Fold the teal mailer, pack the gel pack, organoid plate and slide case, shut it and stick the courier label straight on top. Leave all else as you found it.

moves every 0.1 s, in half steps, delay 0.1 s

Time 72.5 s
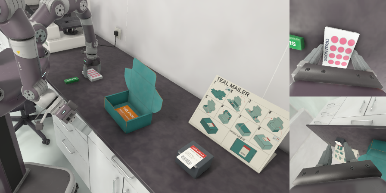C535 R463654406576564488466554576039e407549414 L430707600500600500575501566088e416586577

L496500498502500499497
L499498498502500499497
hold
L499498498500500500497
hold
hold
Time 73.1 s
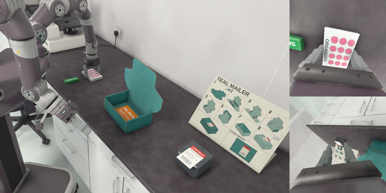C535 R463654406576564488466554576039e407549414 L430708600500600500575500566085e416587577

hold
L500496497
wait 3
L499454496
L502416489
L513412464
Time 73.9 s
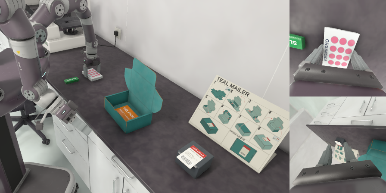C535 R463654406576564488466555576039e407549414 L430702600500600500575500566085e415579574

L525430435
L536452416498502501500
L540466408498504501500
L539474406497504500500
L538474405499504498500
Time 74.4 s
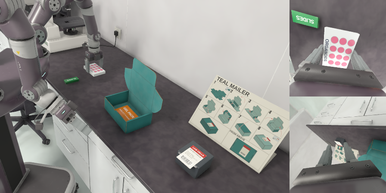C535 R463654406576564488466555576039e407549414 L439688581500600500576500565085e422566559

L538474405500504500500
L538474405500504500500
L542478407497504500500
L547480408497504500500
L551486410
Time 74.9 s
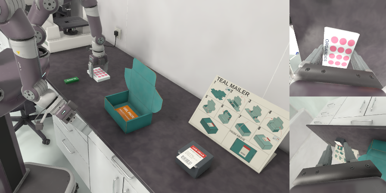C535 R463654406576564488466554576039e407549414 L450682556500600500578500562085e430560541

L554490410499504498500
L559496414499504498500
L563498416499504498500
L561498417497504500500
L561498417497504500500
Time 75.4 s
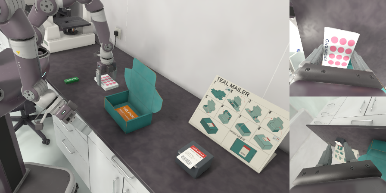C535 R463654406576564488466554576039e407549414 L466681533500600501580500560085e438561525

L563500416
L565500415499502498500
L566498416
L564498418
L564500418
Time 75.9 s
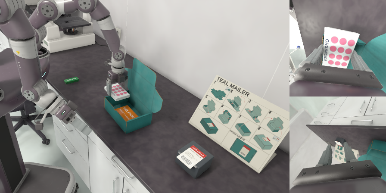C535 R463654406576564488466554576039e407549414 L484681511500600500581500558085e444568511

L558500422
L536498450
hold
hold
hold
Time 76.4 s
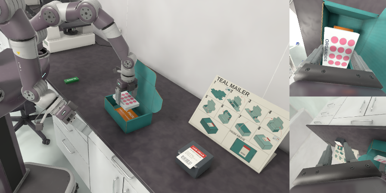C535 R463654406576564488466554577039e407548414 L494681498500600500581500558085e447573505

hold
hold
L500498500
L501498502
hold
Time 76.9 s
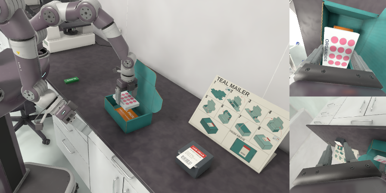C535 R463654406576564488466554577039e407549414 L494681498500600500581500558085e447573505

L498498501
hold
hold
L507528507
L514558512
L511576509
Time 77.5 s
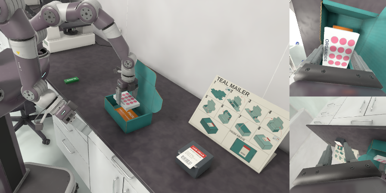C535 R463654406576564488466554577039e407549414 L495685499500600500581500558085e450578505

L503572505
L498554501
L497532500
L497522500
L498520501
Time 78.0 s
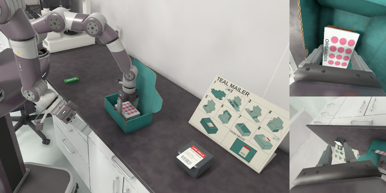C535 R463654406576564488466554576039e407548414 L496700500500600500581500558085e453589505

L498512501
hold
hold
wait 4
L496498501
hold
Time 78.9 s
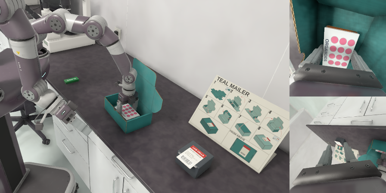C535 R463654406576564488466554576039e407549414 L496703500500600500581500558085e454591505

hold
hold
L498498501500500500509
hold
hold
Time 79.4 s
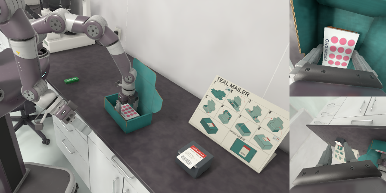C535 R463654406576564488466554576039e407549414 L496703500500600500581500558094e454591505

hold
L497474500
L496428498
L489400505
L475400520
L458424545
